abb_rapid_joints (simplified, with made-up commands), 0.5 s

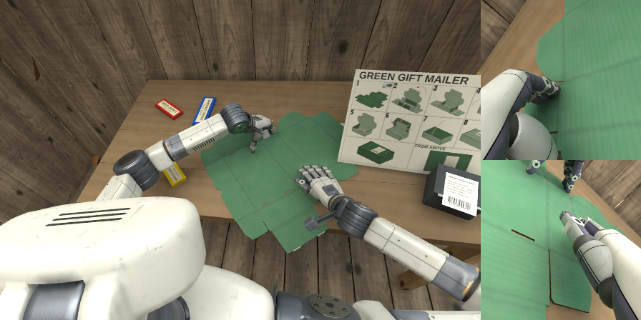R joints 37 82 -60 135 30 -36 54, 455 -242 797, 25 14 -96, 88 38 29, 23, tips 56 104 74, 29 138 102, 7 146 110, -16 140 103, -40 123 85. L joints 73 10 -72 71 51 -64 29, 667 -61 815, 3 -1 -100, -85 52 -3, 96, tips 16 11 123, 21 -106 124, 5 -107 125, -12 -107 122, -28 -104 102. Torso joints 564. Base. Camera 44 -145 1533, 58 17 -80, 15 -98 -10
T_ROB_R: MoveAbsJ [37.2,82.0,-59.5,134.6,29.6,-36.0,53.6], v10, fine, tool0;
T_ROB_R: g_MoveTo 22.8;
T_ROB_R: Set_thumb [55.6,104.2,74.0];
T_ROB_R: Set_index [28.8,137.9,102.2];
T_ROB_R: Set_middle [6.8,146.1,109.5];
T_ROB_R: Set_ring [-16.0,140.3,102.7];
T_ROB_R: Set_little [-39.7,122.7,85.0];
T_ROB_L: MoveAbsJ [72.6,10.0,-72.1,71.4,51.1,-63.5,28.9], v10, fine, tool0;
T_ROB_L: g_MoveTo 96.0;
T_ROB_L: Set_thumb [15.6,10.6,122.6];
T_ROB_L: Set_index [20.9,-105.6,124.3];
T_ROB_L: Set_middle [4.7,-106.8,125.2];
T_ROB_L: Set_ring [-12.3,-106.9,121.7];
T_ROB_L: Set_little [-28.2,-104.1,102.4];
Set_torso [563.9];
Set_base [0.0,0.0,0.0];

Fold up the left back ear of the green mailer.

T_ROB_R: MoveAbsJ [38.9,65.2,-55.1,126.1,24.7,-52.7,68.1], v150, fine, tool0;
T_ROB_R: g_MoveTo 29.0;
T_ROB_R: Set_thumb [55.6,104.4,74.1];
T_ROB_R: Set_index [26.9,143.3,96.8];
T_ROB_R: Set_middle [4.8,153.1,102.5];
T_ROB_R: Set_ring [-17.9,144.5,97.5];
T_ROB_R: Set_little [-39.6,122.6,85.7];
T_ROB_L: MoveAbsJ [72.2,9.6,-72.4,69.9,51.8,-63.5,28.0], v20, fine, tool0;
T_ROB_L: g_MoveTo 86.1;
T_ROB_L: Set_thumb [15.1,7.6,123.2];
T_ROB_L: Set_index [20.6,-105.9,123.7];
T_ROB_L: Set_middle [4.9,-101.2,126.8];
T_ROB_L: Set_ring [-12.3,-106.8,121.7];
T_ROB_L: Set_little [-28.4,-105.2,102.2];
Set_base [0.2,0.0,0.0];
